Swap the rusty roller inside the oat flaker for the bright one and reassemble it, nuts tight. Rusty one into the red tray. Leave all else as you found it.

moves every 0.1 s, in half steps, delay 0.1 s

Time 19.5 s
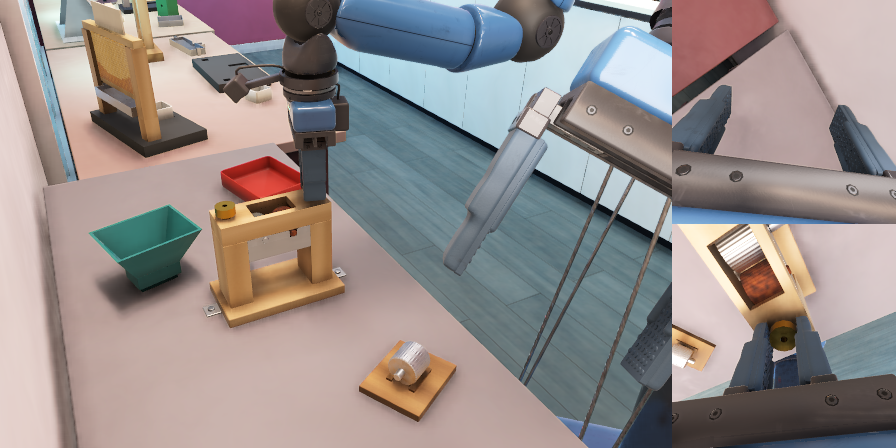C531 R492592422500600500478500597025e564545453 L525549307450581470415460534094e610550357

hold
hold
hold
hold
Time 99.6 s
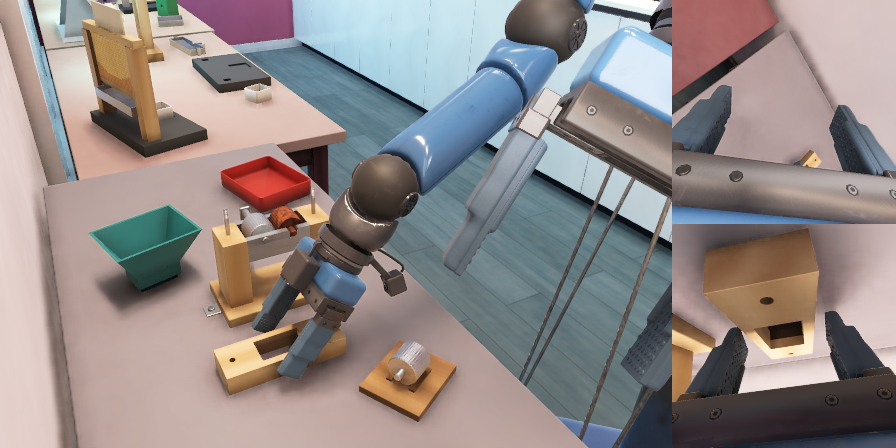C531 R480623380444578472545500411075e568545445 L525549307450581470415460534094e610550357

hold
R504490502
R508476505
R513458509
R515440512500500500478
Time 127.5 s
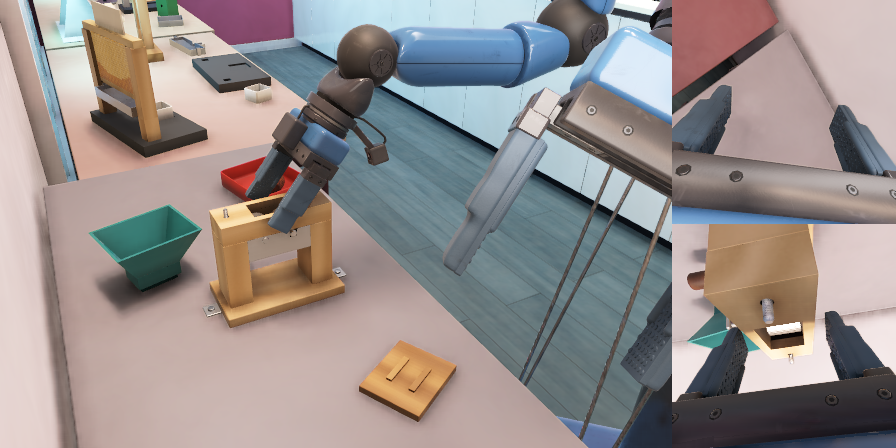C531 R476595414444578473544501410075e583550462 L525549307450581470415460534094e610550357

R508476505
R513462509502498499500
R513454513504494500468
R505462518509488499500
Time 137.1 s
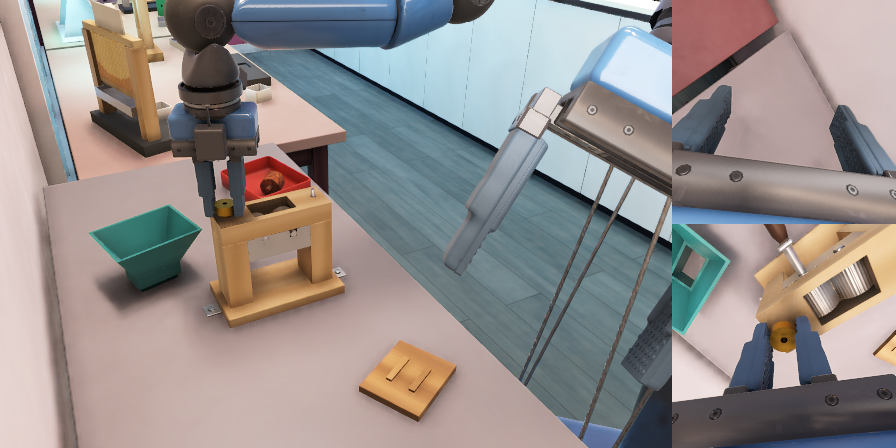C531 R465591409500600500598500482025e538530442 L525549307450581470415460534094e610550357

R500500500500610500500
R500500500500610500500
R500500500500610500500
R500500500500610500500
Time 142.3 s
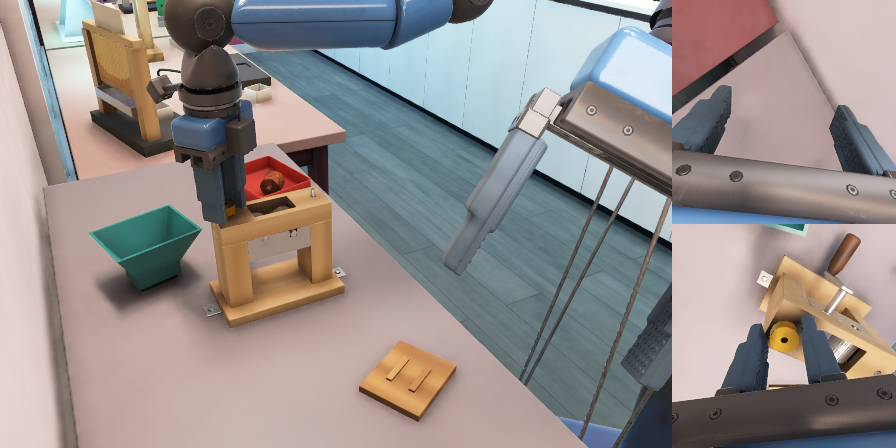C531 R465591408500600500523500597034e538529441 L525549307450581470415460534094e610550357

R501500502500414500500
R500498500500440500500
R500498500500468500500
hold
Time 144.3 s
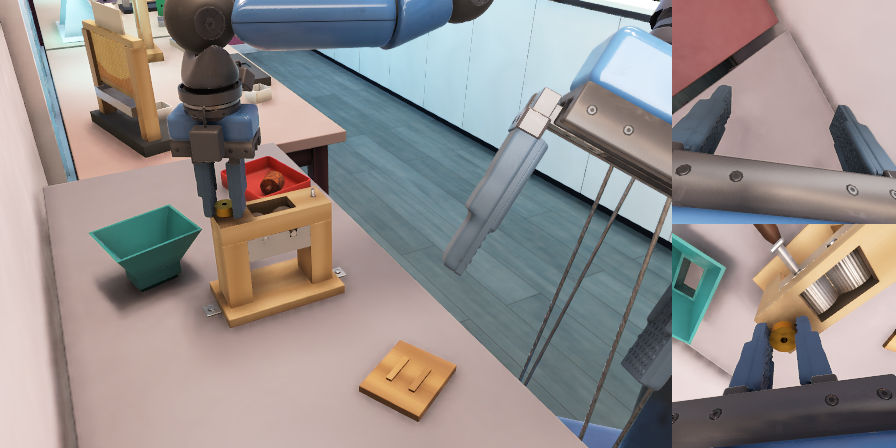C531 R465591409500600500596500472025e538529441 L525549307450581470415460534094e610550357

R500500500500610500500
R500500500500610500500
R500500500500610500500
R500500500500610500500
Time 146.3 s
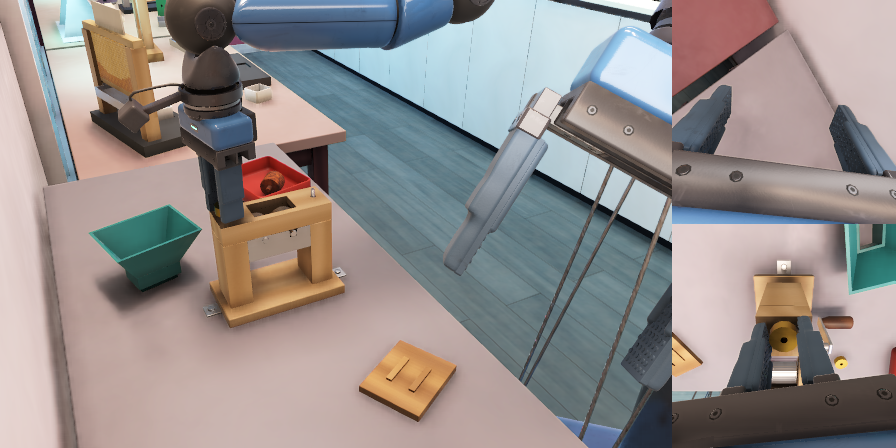C531 R465592409500600500443500582034e538530441 L525549307450581470415460534094e610550357

R500500500500502500500
hold
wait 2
R500498500500466500500
R500498500500430500500
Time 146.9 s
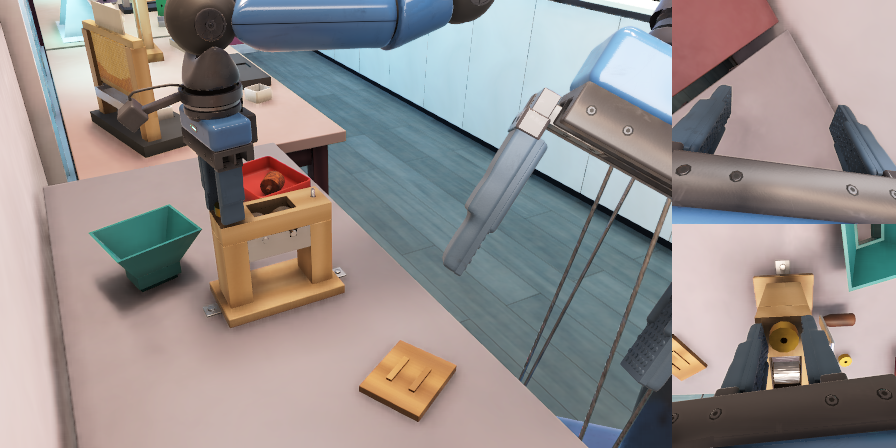C531 R465592408500600500442500581034e538530441 L525549307450581470415460534094e610550357

R500500500500408500500
R500500500500398500500
R503500501500392500500
R503498501500390500500
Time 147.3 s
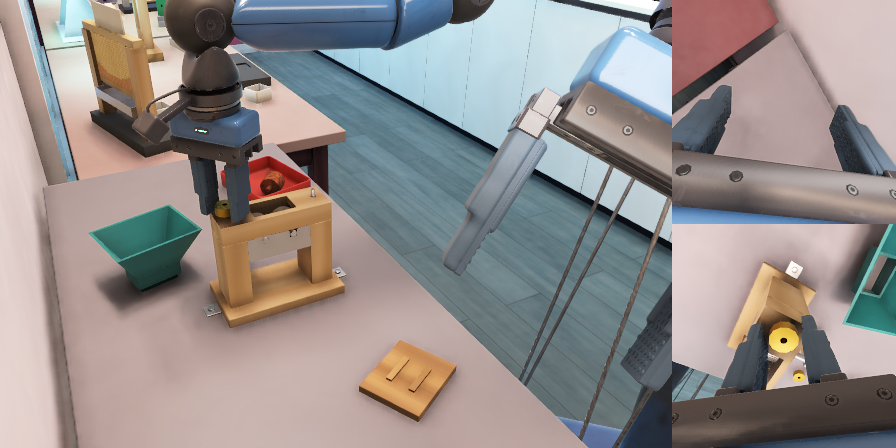C531 R465592408500600500403500523034e538530441 L525549307450581470415460534094e610550357

R500498500500390500500
R500500500500390500500
R500500500500390500500
R500500500500390500500
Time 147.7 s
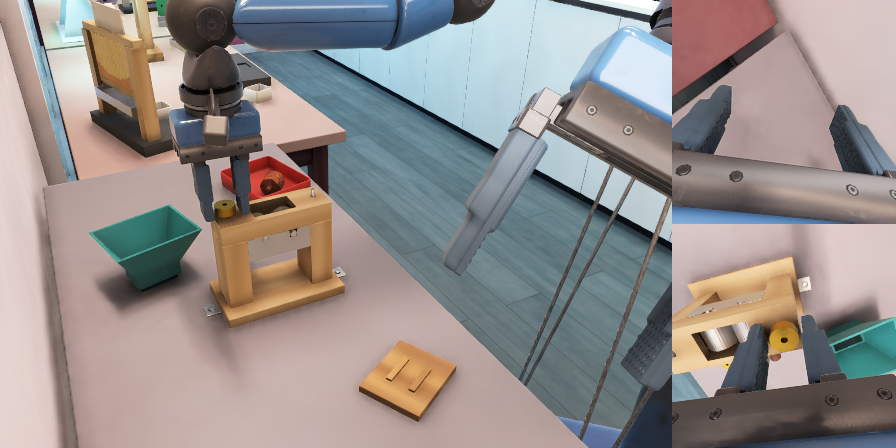C531 R465592408500600500418500443034e538530441 L525549307450581470415460534094e610550357

R500498500500390500500
R500498500500390500500
R500500500500390500500
R500500500500390500500
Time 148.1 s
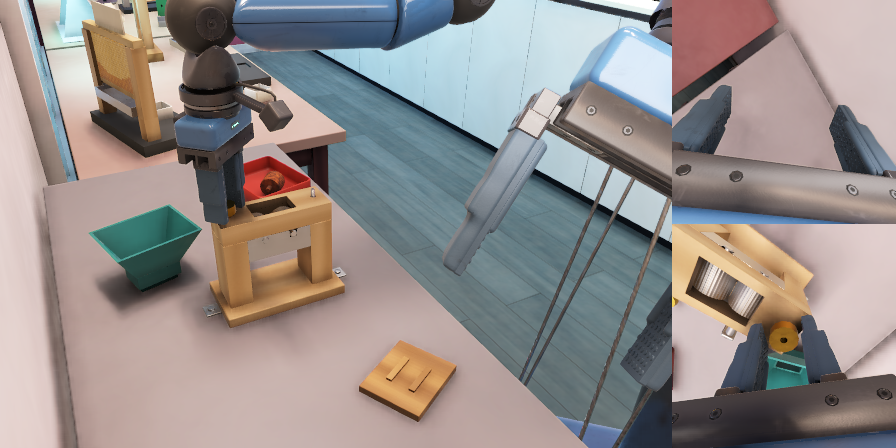C531 R465592408500600500488500401034e538530442 L525549307450581470415460534094e610550357

R500500500500390500500
R500500500500390500500
R501498502501390502500
R501498502501390502500
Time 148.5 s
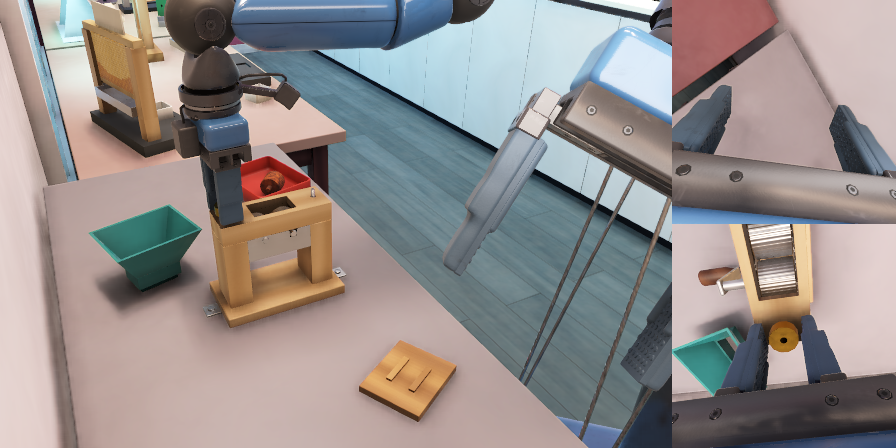C531 R465592409500600500573500432034e538530442 L525549307450581470415460534094e610550357

R502500499502390499500
R500500500502390499500
R500500500500390500500
R500500500500390500500
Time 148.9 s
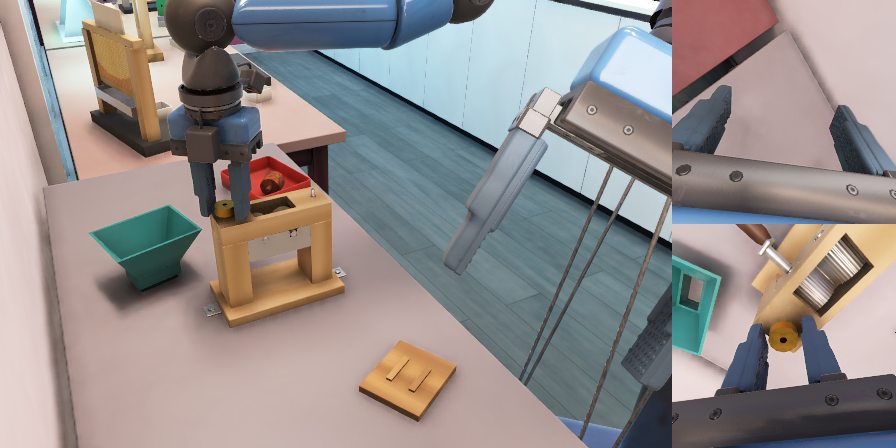C531 R465592408500600500600500498034e538530441 L525549307450581470415460534094e610550357

R500498500500390500500
R500498500500390500500
R500500500500392500500
R500500500500390500500
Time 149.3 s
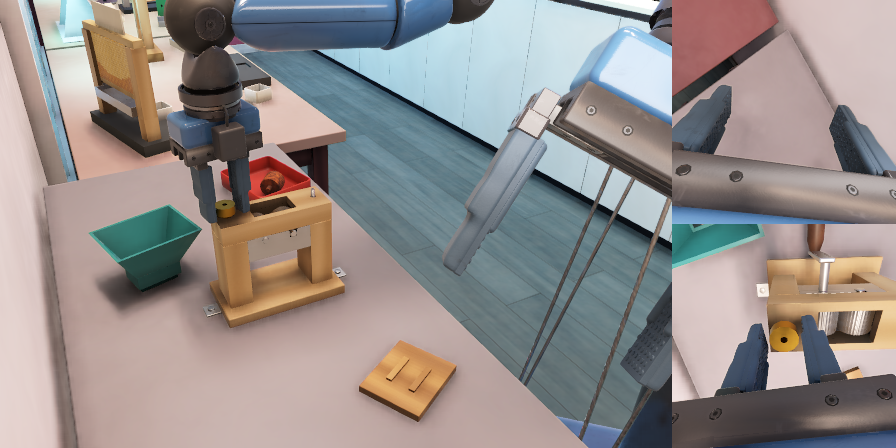C531 R465592408500600500568500573034e538530441 L525549307450581470415460534094e610550357

R500498500500390500500
R500498500500394500481
R501500502500414500500
R501500502500440500500
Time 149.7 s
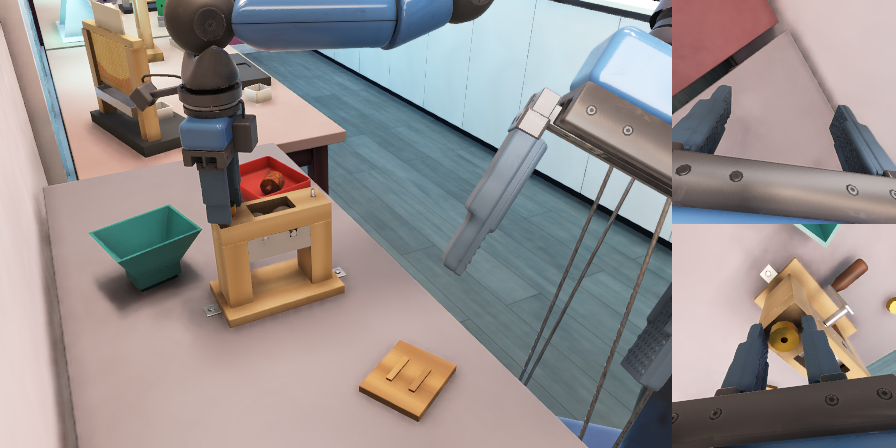C531 R465592408500600500495500600034e538530441 L525549307450581470415460534094e610550357

R500500500500468500500
hold
hold
R500500500500500500490
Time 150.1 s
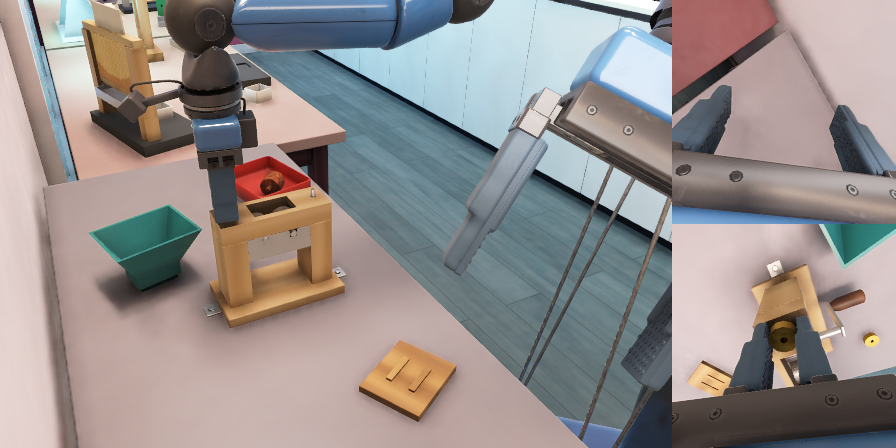C531 R465592408500600500475500597025e538530441 L525549307450581470415460534094e610550357

R500500500500500500490
R500500500500506500500
R500500500500534500500
R500500500500566500500
R500500500500590500500
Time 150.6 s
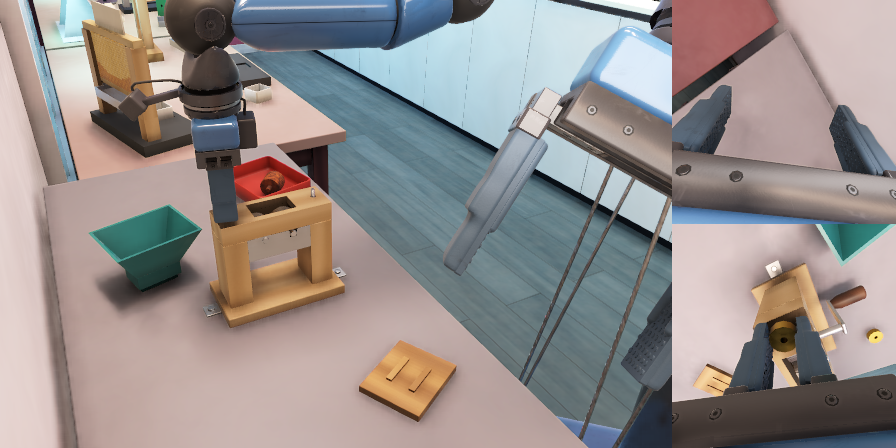C531 R465592408500600500493500600025e538530441 L525549307450581470415460534094e610550357

R500500500500602500500
R500500500500608500500
R500500500500610500500
R500500500500610500500
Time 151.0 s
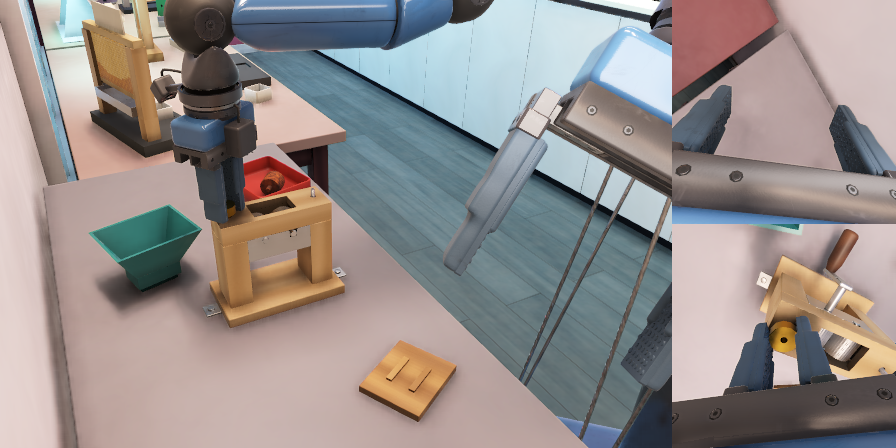C531 R465592408500600500572500569025e538529441 L525549307450581470415460534094e610550357

R500500500500610500500
R500500500500610500500
R500500500500610500500
R500500500500610500500
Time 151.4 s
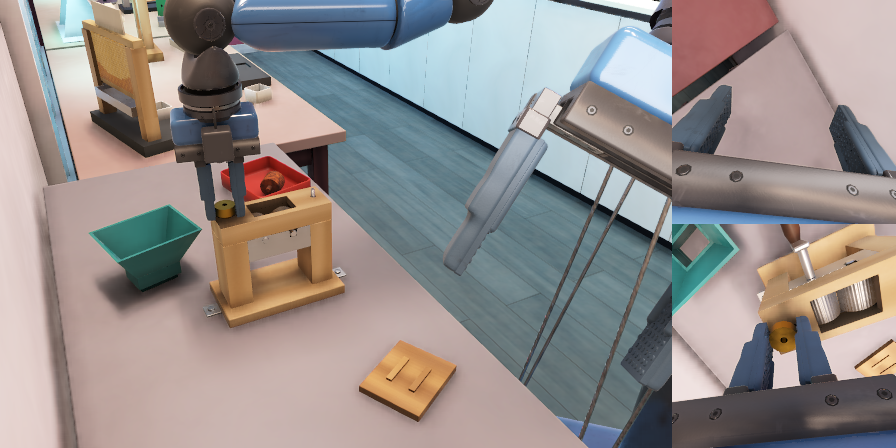C531 R465592408500600500600500503025e538529441 L525549307450581470415460534094e610550357

R500500500500610500500
R500500500500610500500
R500500500500610500500
R500500500500610500500
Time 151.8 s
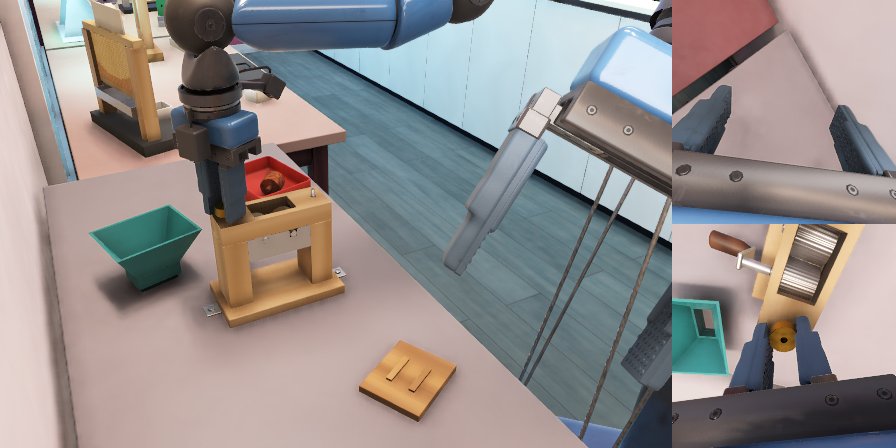C531 R465592408500600500569500428025e538530441 L525549307450581470415460534094e610550357

R500500500500610500500
R500500500500610500500
R500500500500610500500
R500500500500610500500
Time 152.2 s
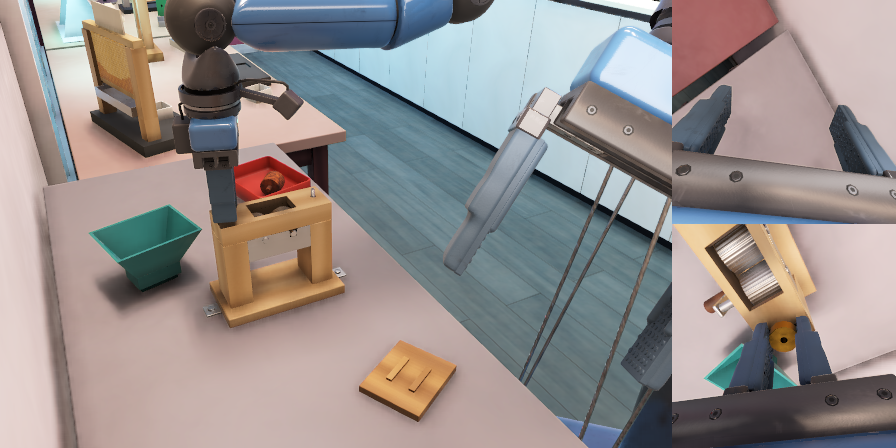C531 R465592408500600500492500400025e538530441 L525549307450581470415460534094e610550357

R500500500500610500500
R500500500500610500500
R500500500500610500500
R500500500500610500500
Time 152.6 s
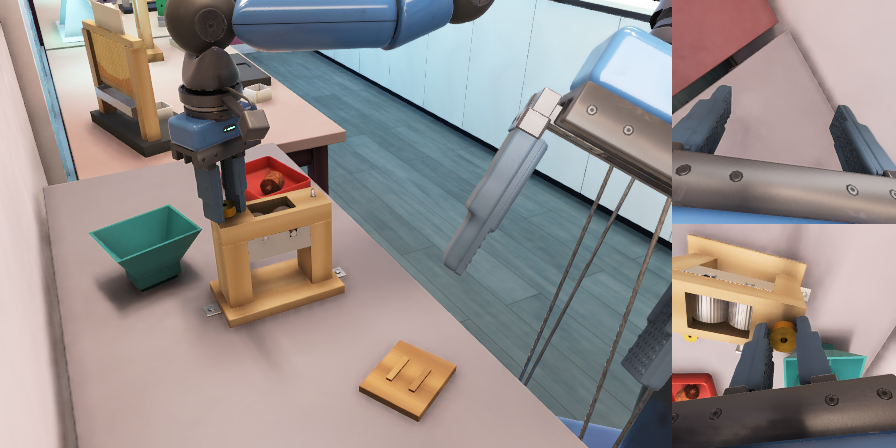C531 R465592408500600500421500439025e538530441 L525549307450581470415460534094e610550357

R500500500500610500500
R500500500500610500500
R500500500500610500500
R500500500500610500500
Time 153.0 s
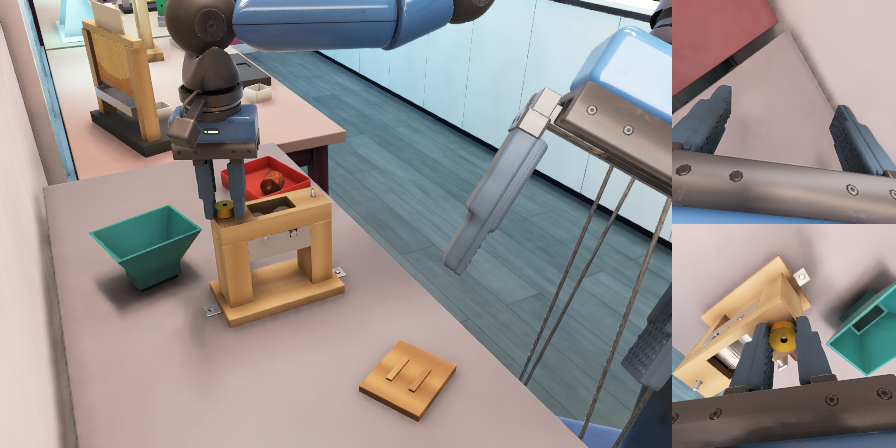C531 R465592408500600500402500518025e538530441 L525549307450581470415460534094e610550357

R500500500500606500510
R500500500500586500509
R500498500500560500500
R500498500500532500500
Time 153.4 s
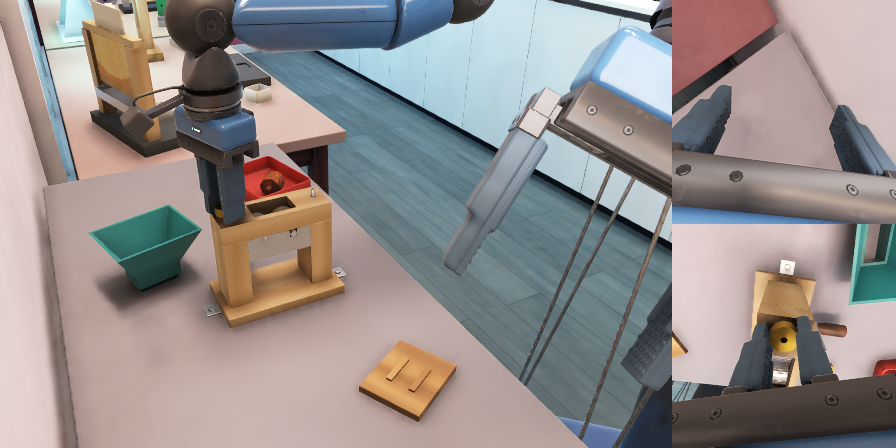C531 R465592408500600500437500578035e538530441 L525549307450581470415460534094e610550357

hold
hold
hold
hold
R500500500500482500500
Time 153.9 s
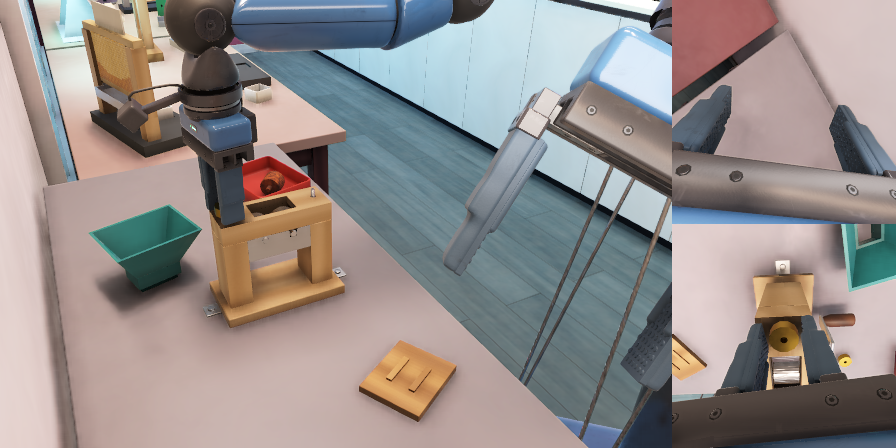C531 R465592408500600500444500583034e538530441 L525549307450581470415460534094e610550357

R500500500500460500500
R501500502500430500500
R503500501500404500500
R502500499500394500500
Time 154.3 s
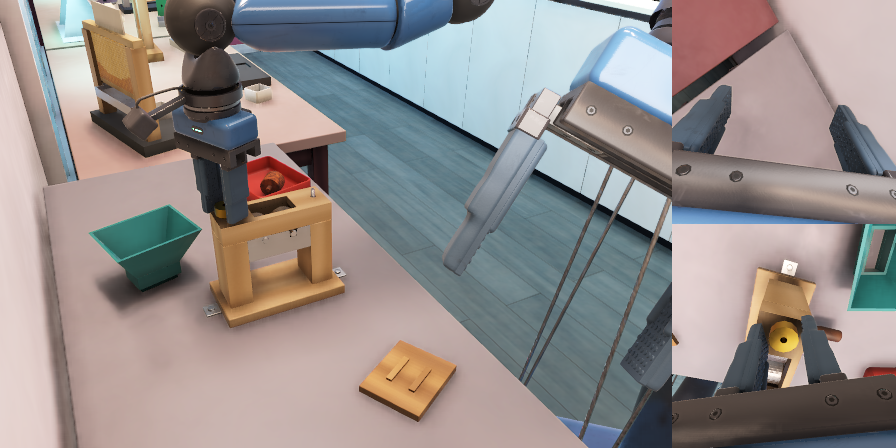C531 R465592409500600500411500545034e538530441 L525549307450581470415460534094e610550357

R500498500500390500500
R500498500500390500500
R500500500500390500500
R500500500500390500500
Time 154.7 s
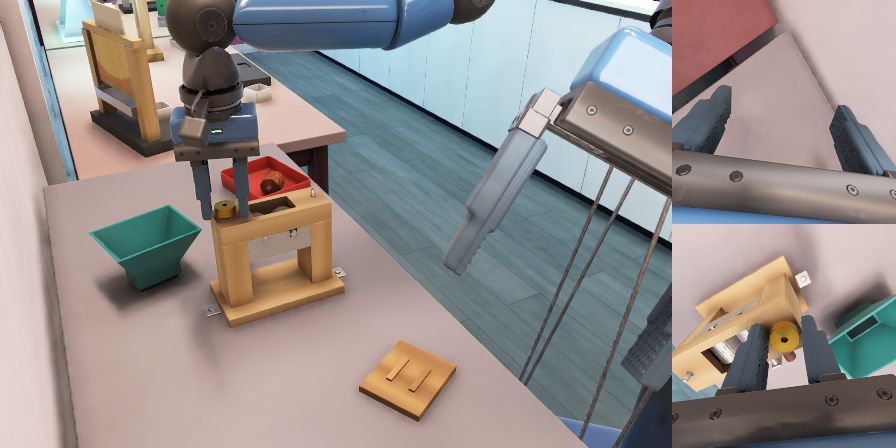C531 R465592408500600500407500464034e538530441 L525549307450581470415460534094e610550357

R500500500500390500500
R500500500500390500500
R501500502500390500500
R501498502500390500500
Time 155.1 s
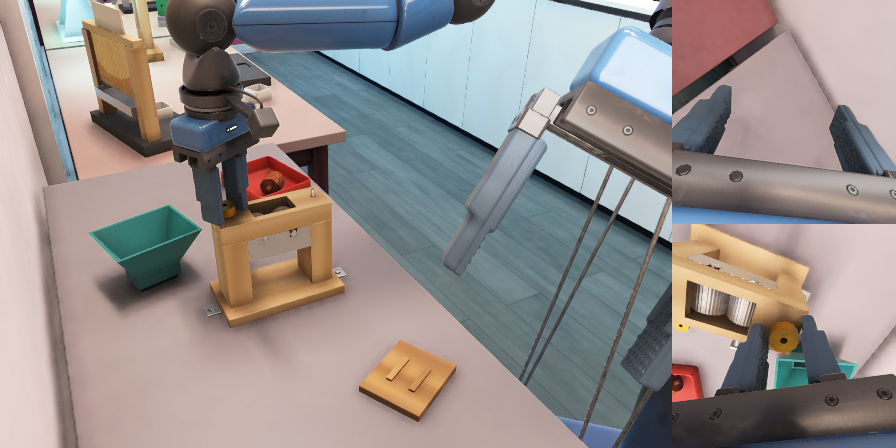C531 R465592408500600500464500407034e538530442 L525549307450581470415460534094e610550357

R500498500500390500500
R500500500502392499500
R500500500502390499500
R500498500500390500500
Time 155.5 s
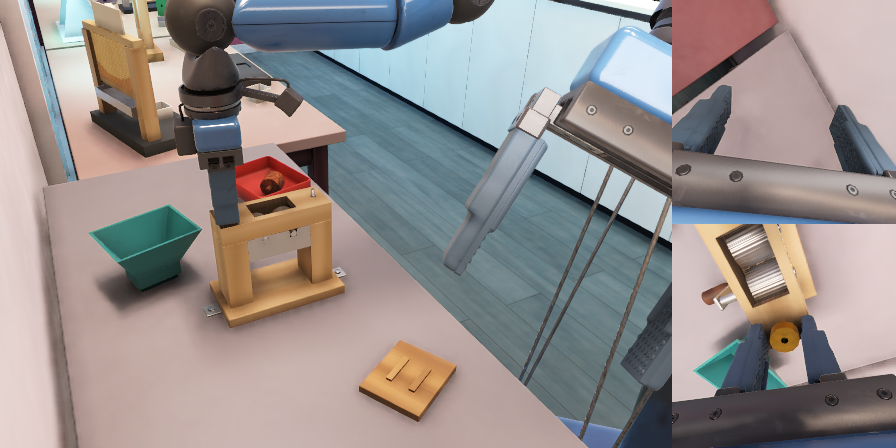C531 R465592409500600500545500411034e538530441 L525549307450581470415460534094e610550357

R500498500500390500500
R502500499500390500500
R502500499500390500500
R500500500500390500500
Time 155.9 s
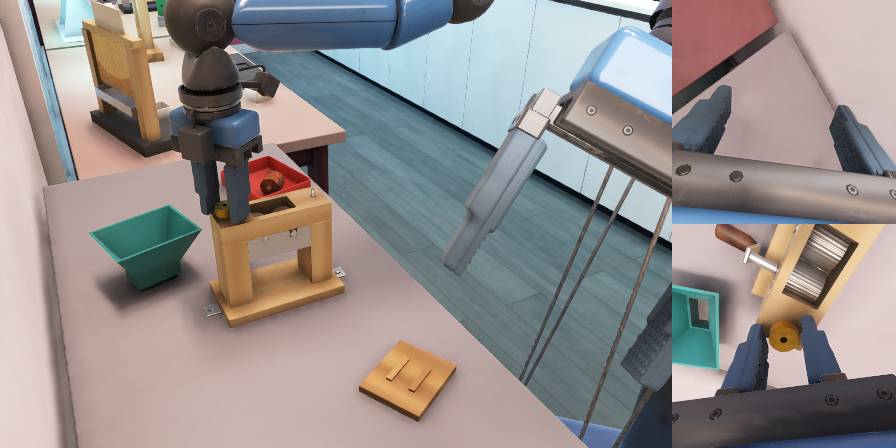C531 R465592408500600500597500474034e538530441 L525549307450581470415460534094e610550357

R500500500500390500500
R500498500500390500500
R501498502500390500500
R501500502500390500500
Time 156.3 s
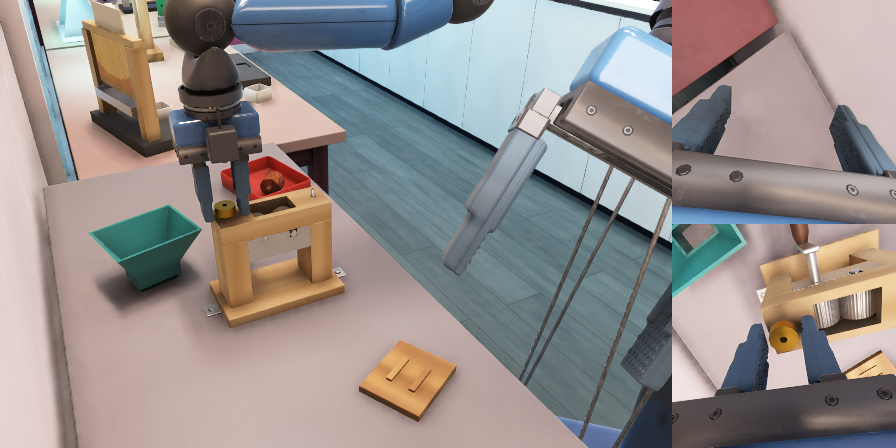C531 R465592408500600500584500554034e538530441 L525549307450581470415460534094e610550357

R500500500500392500500
R500500500500390500500
R500500500500396500481
R500500500500424500500
